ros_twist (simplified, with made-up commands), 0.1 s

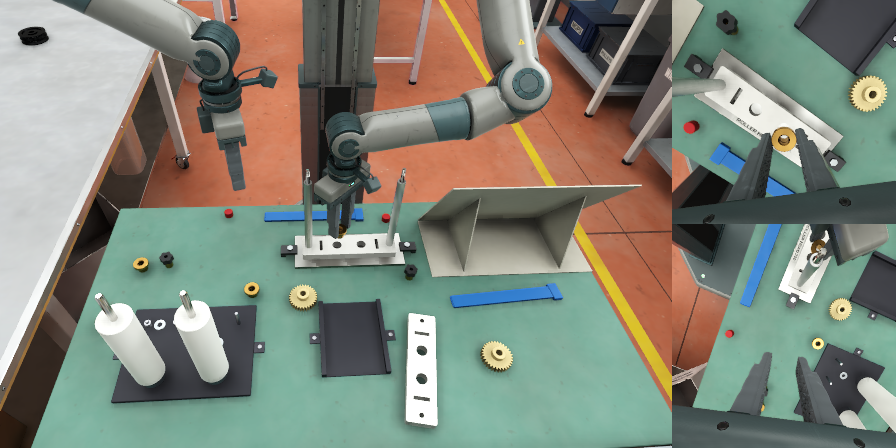R 459 -244 1027, 0 0 -100, 97 26 0, 34. L 449 -30 857, 0 0 -100, 70 -72 0, 33. Base. Camera 1111 -111 1602, -67 7 -74, 7 100 4

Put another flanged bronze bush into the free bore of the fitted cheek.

right_twist: {linear: {x: 0.019, y: -0.213, z: -0.101}, angular: {x: 0.00, y: 0.02, z: 0.32}}
right_gripper: {position: 0.058}
left_twist: {linear: {x: -0.004, y: -0.001, z: -0.056}, angular: {x: 0.02, y: 0.01, z: 0.01}}
left_gripper: {position: 0.000}
cmd_vel: {linear: {x: 0.000, y: 0.000}, angular: {z: 0.00}}
